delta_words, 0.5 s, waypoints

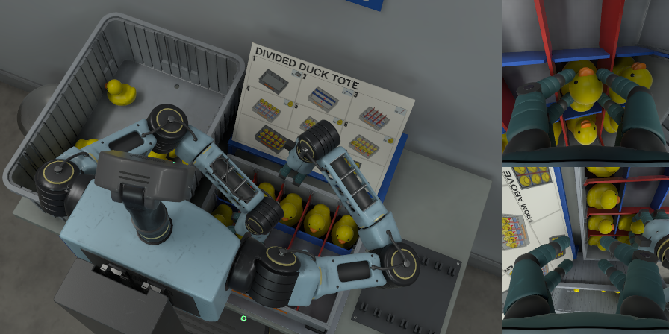R 87 1446 661, -18 97 18, -43 9 -90, 36, tips 19 -26 131, 19 26 131, -19 26 131, -19 -26 131. L -37 1636 549, -23 97 12, -88 -26 39, 25, tips 19 21 130, 19 -21 130, -19 -22 131, -19 23 131. Base. Camera 1699, -1 91 41, 100 1 0

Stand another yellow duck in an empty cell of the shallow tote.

R right 0 open 1t500500500i500500500m500500500r500500500 L right 3 up 26 away 1 tipnear 1 ccw 1 open 8t500504500i500496500m500496500r500503500 B500500500
